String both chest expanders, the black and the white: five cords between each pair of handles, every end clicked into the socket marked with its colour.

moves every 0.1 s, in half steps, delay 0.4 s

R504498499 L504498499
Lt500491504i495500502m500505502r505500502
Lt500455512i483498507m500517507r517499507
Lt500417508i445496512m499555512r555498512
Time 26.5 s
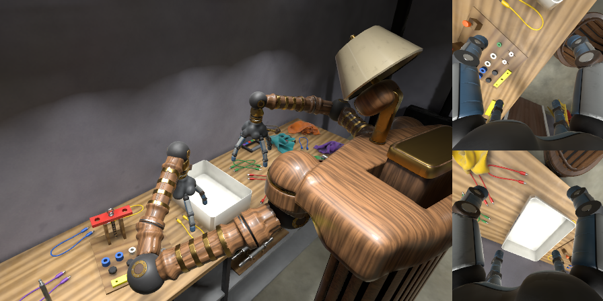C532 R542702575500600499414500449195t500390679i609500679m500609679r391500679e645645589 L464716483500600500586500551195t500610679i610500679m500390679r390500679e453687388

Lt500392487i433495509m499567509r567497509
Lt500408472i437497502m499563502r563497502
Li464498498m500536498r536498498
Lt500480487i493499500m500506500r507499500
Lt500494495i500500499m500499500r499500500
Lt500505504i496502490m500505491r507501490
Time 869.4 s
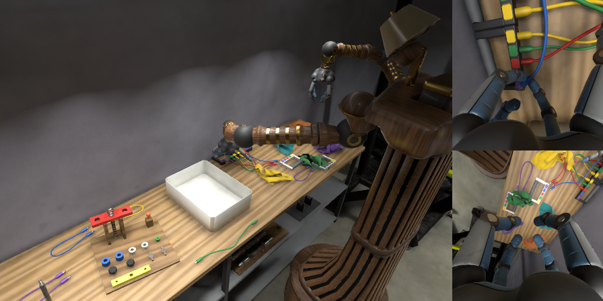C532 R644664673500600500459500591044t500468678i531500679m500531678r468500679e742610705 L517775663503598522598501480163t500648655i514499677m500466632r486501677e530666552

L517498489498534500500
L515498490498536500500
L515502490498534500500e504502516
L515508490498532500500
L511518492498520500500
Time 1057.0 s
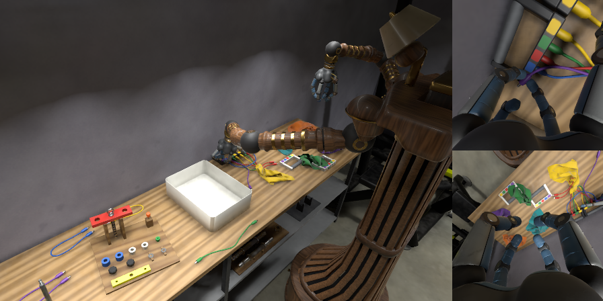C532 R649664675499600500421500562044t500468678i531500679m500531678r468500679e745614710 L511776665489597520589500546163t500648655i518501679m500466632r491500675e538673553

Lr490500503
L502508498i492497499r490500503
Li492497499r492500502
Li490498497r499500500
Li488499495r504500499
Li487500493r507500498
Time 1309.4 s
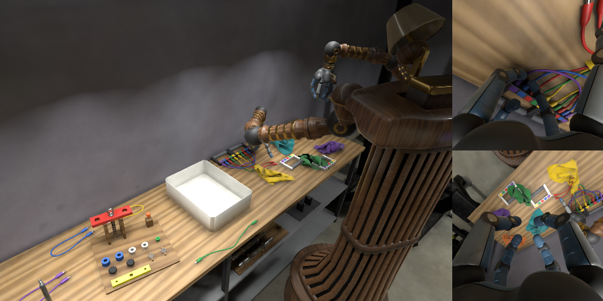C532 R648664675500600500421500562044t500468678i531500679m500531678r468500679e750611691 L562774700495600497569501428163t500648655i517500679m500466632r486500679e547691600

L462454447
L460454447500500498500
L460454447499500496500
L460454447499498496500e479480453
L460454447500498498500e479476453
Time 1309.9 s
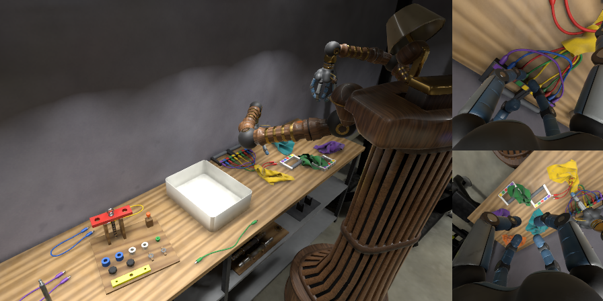C532 R648664675500600500421500562044t500468678i531500679m500531678r468500679e750611691 L551760685497600498569501428163t500648655i517500679m500466632r486500679e536687581

L462454449502500498500
L465458455
L475468467
L487480480
L497490490
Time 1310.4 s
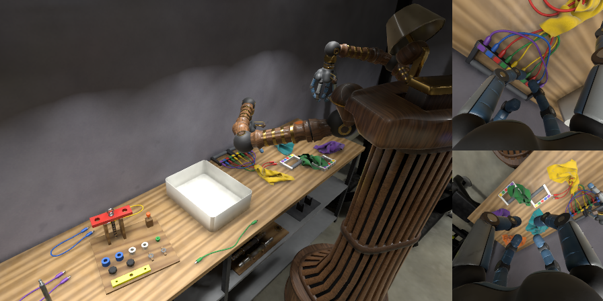C532 R648664675500600500421500562044t500468678i531500679m500531678r468500679e750611691 L539748671499600500569500428163t500648655i517500679m500466632r486500679e530682565

L499496496
hold
hold
hold
hold
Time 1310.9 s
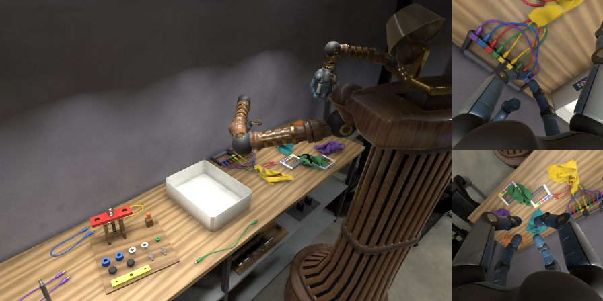C532 R648664675500600500421500562044t500468678i531500679m500531678r468500679e750611691 L534742665500600500569500428163t500648655i517500679m500466632r486500679e529680561

hold
Lt500502498i508500500m500507502r492500501
hold
Li508500500m500507502r492500500
Li508500500m500507502r492500500
Li508500500m500507502r492500500
Li508500499m500507502r492500500
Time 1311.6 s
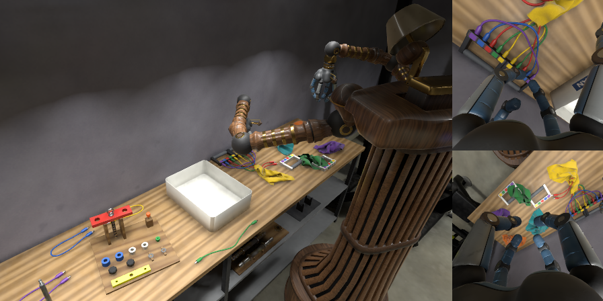C532 R648664675500600500421500562044t500468678i531500679m500531678r468500679e750611691 L534742665500600500569500428161t500649654i520500679m500469634r483500679e529680561

Li508500499m500507501r492500499
Li508500499m500507501r492500499
Li510500500m500507501r492500499
Li512500501m500507501r490500500
Lm500507501r489500501
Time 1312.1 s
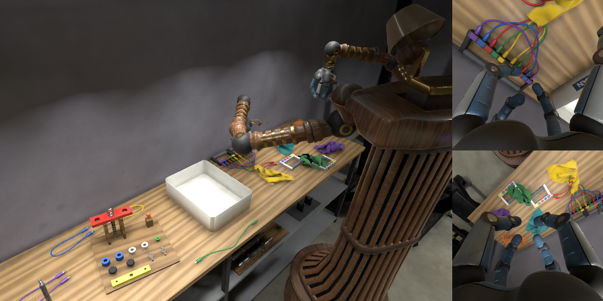C532 R648664675500600500421500562044t500468678i531500679m500531678r468500679e750611691 L534742665500600500569500428152t500650653i532500678m500479637r471500679e529680561

Lm500508500r490500501
Li497500500m500508500r499500501
Lm500508500
Li496500500m500508500
Lm500508499
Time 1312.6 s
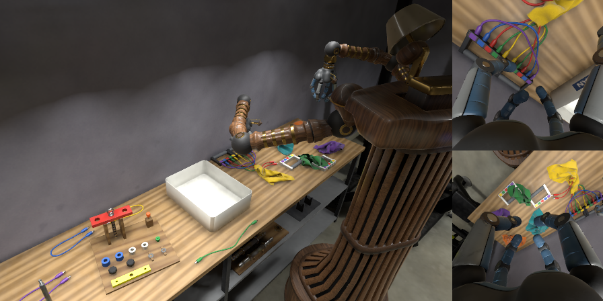C532 R648664675500600500421500562044t500468678i531500679m500531678r468500679e750611691 L534742665500600500569500428141t500650653i546500679m500489639r457500678e529680561

Lm500508498
Lm500508496
Lm500508494
Lm500508493
Lm500508492
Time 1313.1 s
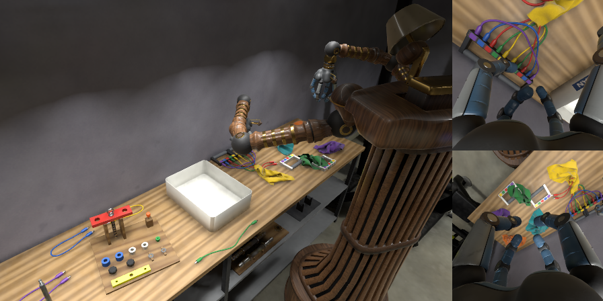C532 R648664675500600500421500562044t500468678i531500679m500531678r468500679e750611691 L534742665500600500569500428129t500650653i542500679m500501639r458500679e529680561

Lm500507492
Lm500507492
Lm500507492
Lm500507492
L502498500m500506491
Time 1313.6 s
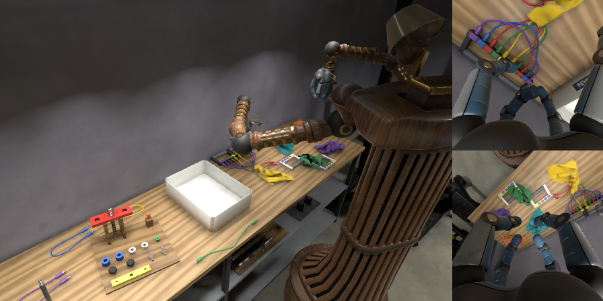C532 R648664675500600500421500562044t500468678i531500679m500531678r468500679e750611691 L534742665500600500569500428117t500650653i542500679m500513630r458500679e529680561

L501506506m500505491
L498516516
L495530531502500502500m500502497
L490542542505500503500e510510537
L487550546505500505500
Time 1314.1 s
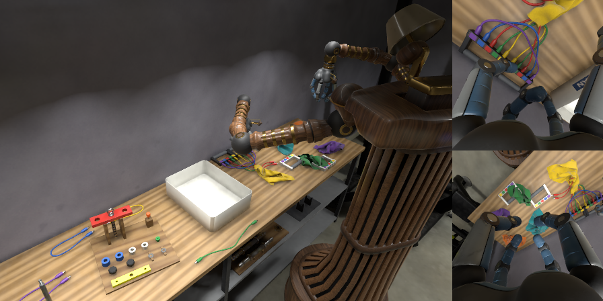C532 R648664675500600500421500562044t500468678i531500679m500531678r468500679e750611691 L534742665500600500569500428108t500650653i542500679m500523618r458500679e529680561

L487550548505500505500
L489550550505498505500
L489550550505500505500
L489550548507500505500e519514546
L488546544e519510544
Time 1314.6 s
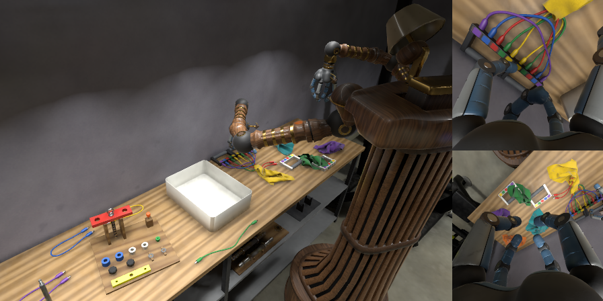C532 R648664675500600500421500562044t500468678i531500679m500531678r468500679e750611691 L530754676498600502569503428105t500650653i542500679m500526614r458500679e531683568

L491534534505500503500
L495520521
L499508508
hold
hold
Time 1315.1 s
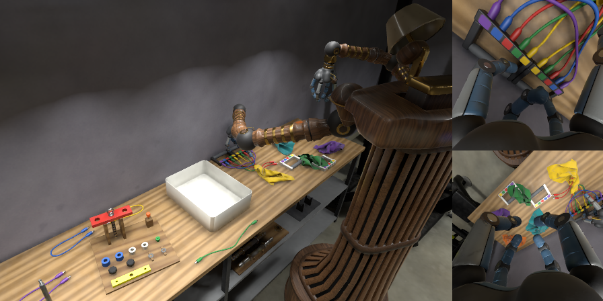C532 R648664675500600500421500562044t500468678i531500679m500531678r468500679e750611691 L527768689496600505570506429105t500650653i542500679m500526614r458500679e536687580

hold
hold
hold
hold
L502506498
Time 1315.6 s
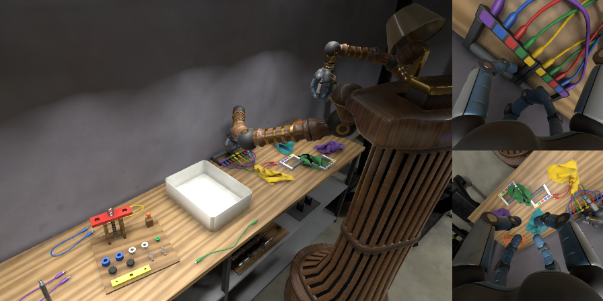C532 R648664675500600500421500562044t500468678i531500679m500531678r468500679e750611691 L526770691495600506570508429105t500650653i542500679m500526614r458500679e537688583

L502514498500500502500
L502522498
L502524498
L502522498
L502518498
L502516498
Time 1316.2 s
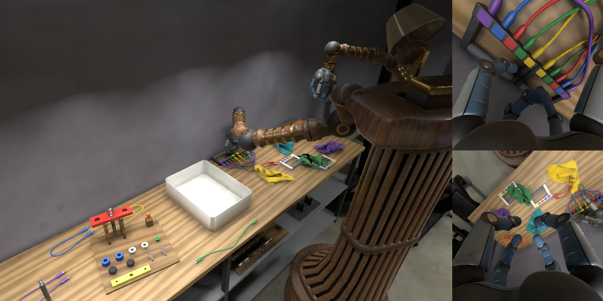C532 R648664675500600500421500562044t500468678i531500679m500531678r468500679e750611691 L526772691494600506569509429105t500650653i542500679m500526614r458500679e538689583

L502516500
L502514500
L504510497
hold
hold
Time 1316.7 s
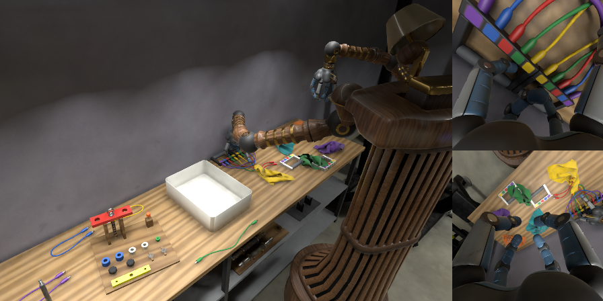C532 R648664675500600500421500562044t500468678i531500679m500531678r468500679e750611691 L525779691494600506569508429105t500650653i542500679m500526614r458500679e540692583

L502496500
Le501494508
hold
hold
hold
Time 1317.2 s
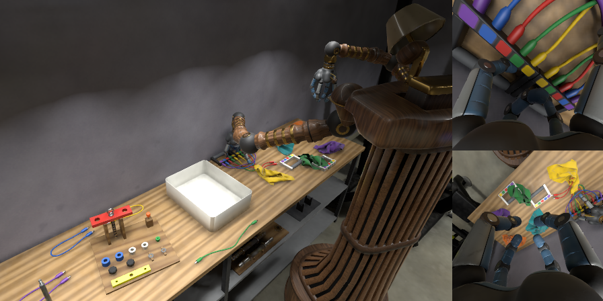C532 R648664675500600500421500562044t500468678i531500679m500531678r468500679e750611691 L526781691494600506570509429105t500650653i542500679m500526614r458500679e540693584

Li492500501r508500501
hold
Li490500500r511500499
Li488500498r513500497
Li487500497r514500496
Li487500496r513500496
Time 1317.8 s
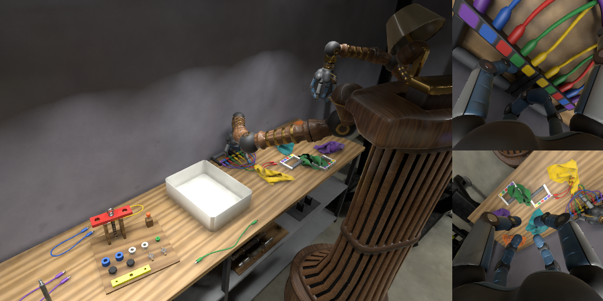C532 R648664675500600500421500562044t500468678i531500679m500531678r468500679e750611691 L526781691494600506570509429105t500650653i539500679m500526614r461500680e540693584

Li487500495r513500495
Li486500494r513499494
Li486500493r514499494
hold
hold
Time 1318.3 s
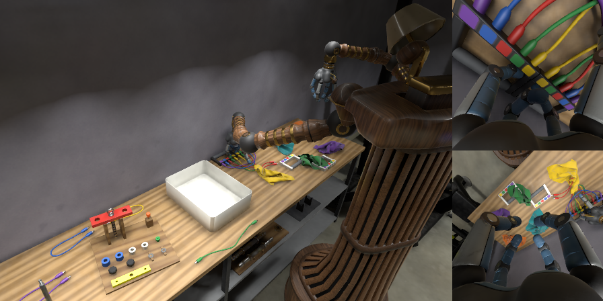C532 R648664675500600500421500562044t500468678i531500679m500531678r468500679e750611691 L526781691494600506570509429105t500650653i524500677m500526614r477500677e540693584

Li491500499r511500497
Li489500497r516500491
Li488500496
Li488500495
hold
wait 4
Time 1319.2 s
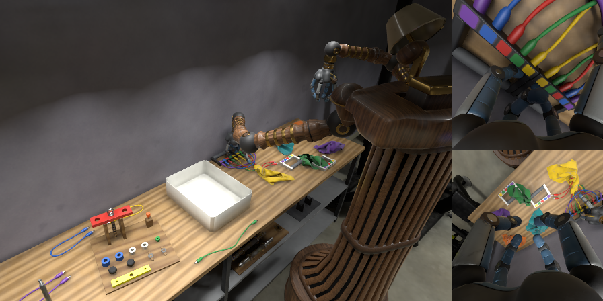C532 R648664675500600500421500562044t500468678i531500679m500531678r468500679e750611691 L526781691494600506570509429105t500650653i524500679m500526614r478500678e540693584

L505496495
L511494490
L514488486
L516482484
L516476484
L516474484
L514478486
L510482488
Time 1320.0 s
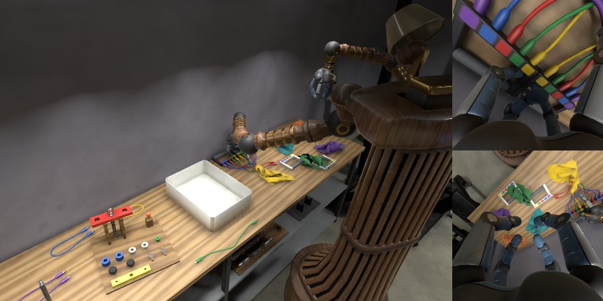C532 R648665675500600500421500562044t500468678i531500679m500531678r468500679e750611691 L528780689494600506570509429105t500650653i525499680m500526614r478500677e540693582

L507488493
L504492497i486501493
hold
hold
hold
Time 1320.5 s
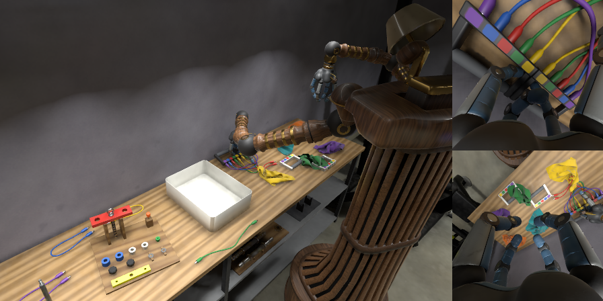C532 R648664675500600500421500562044t500468678i531500679m500531678r468500679e750611691 L531775686494600506569509429105t500650653i526499681m500526614r479501677e538693577

Lr514499492
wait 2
L509484495500502500500r513500493e496490503
L519470491500504500500e492486497
L530454487500508500500e491486493
L538444482500512500500e490484489
L542440482500516500500e489480492
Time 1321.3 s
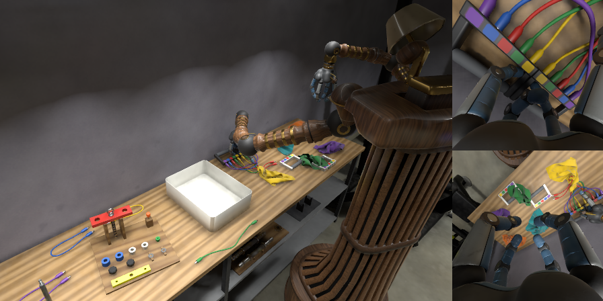C532 R648664675500600500421500562044t500468678i531500679m500531678r468500679e750611691 L531775685494600506569509429105t500650653i526499681m500526614r479500677e538693577

L546446483500522500500e489480496
L546452485500528500500r513499493
L547456487498532498500
L545464489498534498500
L543468490498536500500i485500493
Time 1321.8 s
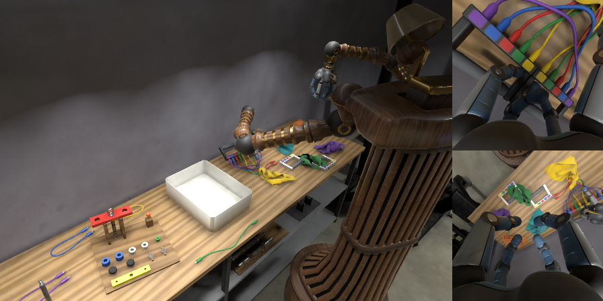C532 R648664675500600500421500562044t500468678i531500679m500531678r468500679e750611691 L540763682494600508561510421105t500650653i526500681m500526614r479501677e535689573

L541470490498536500500
L539472490500536498500e493478507
L539476488500536498500i485501493
L538478486500534500500
L538480486498534500500r514499492
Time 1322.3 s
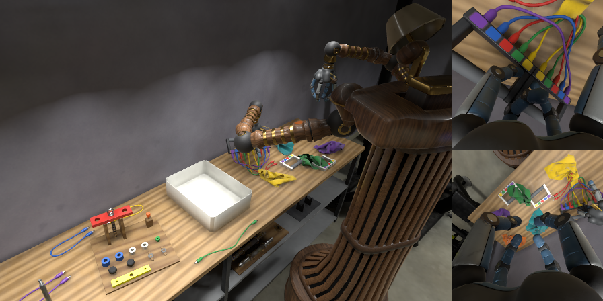C532 R648665675500600500421500562044t500468678i531500679m500531678r468500679e750611691 L552753679496600509532509406105t500650653i526499681m500526614r479501677e532684571

L536484485498536500500
L534486485500536500500
L534488483500534498500e497488505
L534490481498534498500r513499493e494486503
L534492481500536500500e497488505
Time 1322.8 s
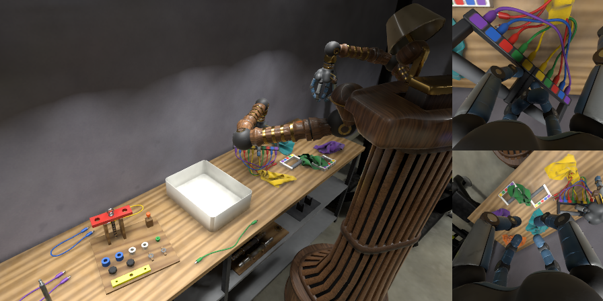C532 R648664675500600500421500562044t500468678i531500679m500531678r468500679e750611691 L562748676499600509498509400105t500650653i526499681m500526614r479501677e530680570

L534492483500536500500
L534492483498534500500
L532492481498534500500
L532492481500536500500
L531492479500536500500
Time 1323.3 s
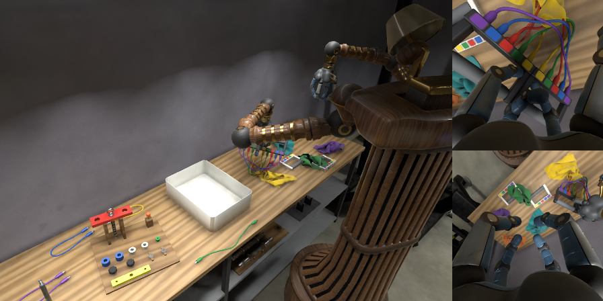C532 R648664675500600500421500562044t500468678i531500679m500531678r468500679e750611691 L571747671502600509465509407105t500650653i526499681m500526614r479501677e529677569

L531494477500534500500
L529494476500534500500e496484501
L526494474498536500500e496484503
L526496472498536500500e498492500
L524498470500534500500e497492496
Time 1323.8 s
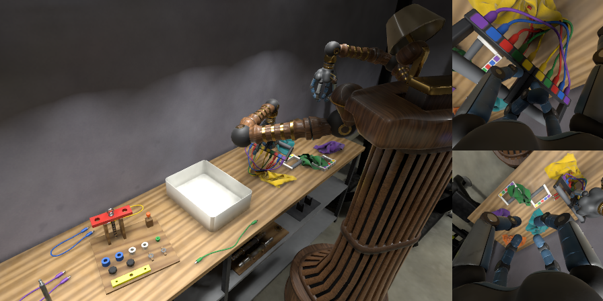C532 R648664675500600500421500562044t500468678i531500679m500531678r468500679e750611691 L579746666505600507435509424105t500650653i526499681m500526614r479501677e528675569

L524496468500534500500
L521496467498536500500
L523498466498536498500
L523498466498534498500
L523498466500534500500
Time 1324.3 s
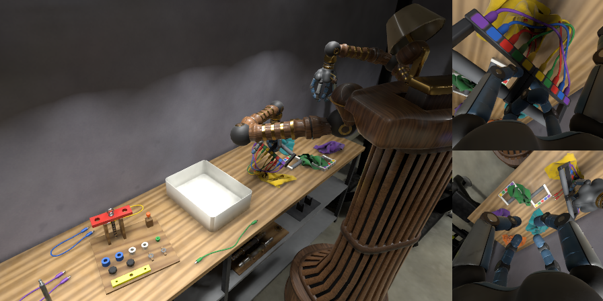C532 R648665675500600500421500562044t500468678i531500679m500531678r468500679e750611691 L586746659506600505414508450105t500650653i526499681m500526614r479501677e527672567

L522500468500536500500
L521500467500536500500i484501492
L521502465498534500500r512500494
L521506465498534500500i484500492
L519508467500536500500
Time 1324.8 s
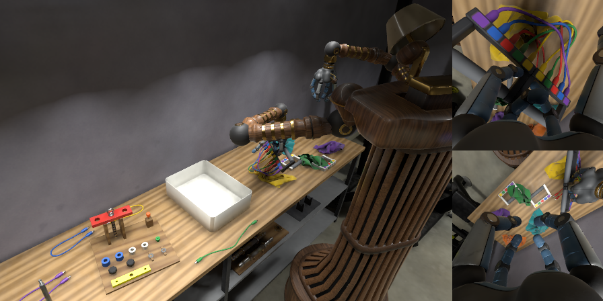C532 R648664675500600500421500562044t500468678i531500679m500531678r468500679e750611691 L592747650508600502402508483105t500650653i526500681m500526614r479500677e526670564

L519508467500536500500r513500493e498486502
L519508465498534500500
L519512465498534500500
L519514465500534500500
L519514465500536500500
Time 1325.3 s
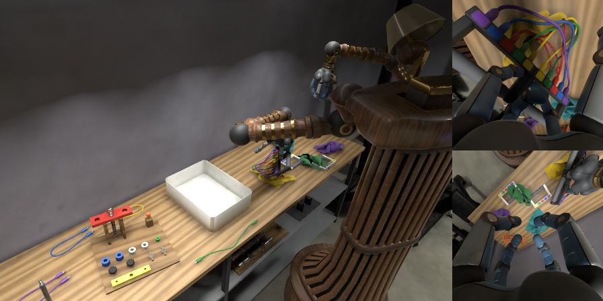C532 R648664675500600500421500562044t500468678i531500679m500531678r468500679e750611691 L597749641508600499402508517105t500650653i525500680m500526614r479501677e526668561

L521516463500534500500
L524522460500534502500
L528530457500532502500i485499493
L532538457500526500500
L530542459500520500500
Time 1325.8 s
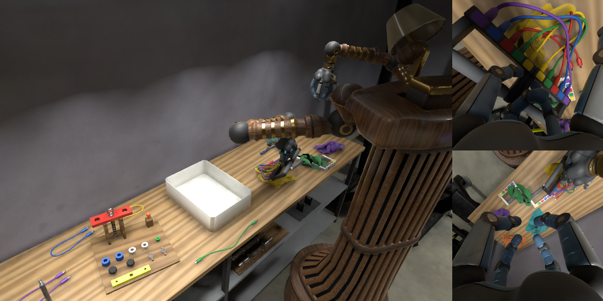C532 R648664675500600500421500562044t500468678i531500679m500531678r468500679e750611691 L601754631507600496414508549105t500650653i525500680m500526614r479501677e525666560

L526532468500514500500
L519520479498508500500
L511508490498504500500
L503500495
hold
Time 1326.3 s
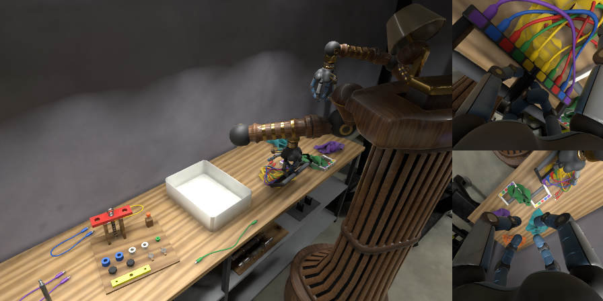C532 R648664675500600500421500562044t500468678i531500679m500531678r468500679e750611691 L609765620506600495429508570105t500650653i525500680m500526614r479501677e526669561

Lr513500493
Li485499492
hold
hold
L507504495
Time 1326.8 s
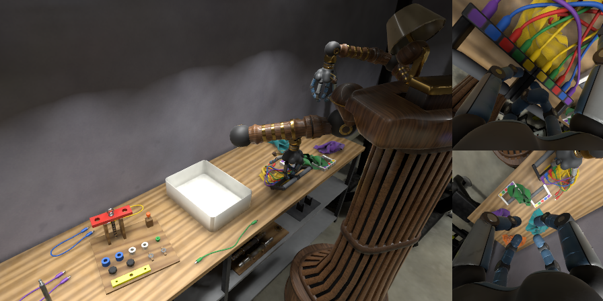C532 R648664675500600500421500562044t500468678i531500679m500531678r468500679e750611691 L610767618505600494431508572105t500650653i525500680m500526614r479501677e526671562

L513512490
L516520485
L519524481
L519526481i485499493
L517524481500500498500
L514520486
L511516490
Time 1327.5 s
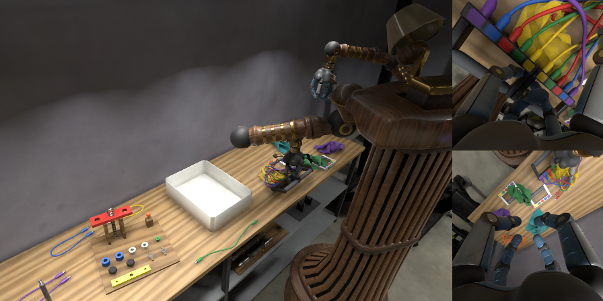C532 R648664675500600500421500562044t500468678i531500679m500531678r468500679e750611691 L612770617505600494431508572105t500650653i525500680m500526614r479501677e527674562

L509514493
L507512493
L507510493
L505510495
hold
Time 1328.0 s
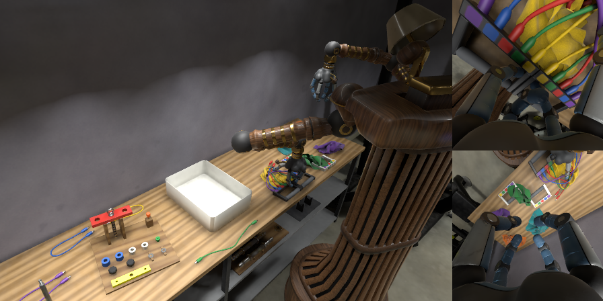C532 R648664675500600500421500562044t500468678i531500679m500531678r468500679e750611691 L616777613506600494431509572105t500650653i525500680m500526614r479501677e529679561

hold
hold
L503506495i508500500r492500500
hold
Li508500499r492500500
Li508500499r492499499
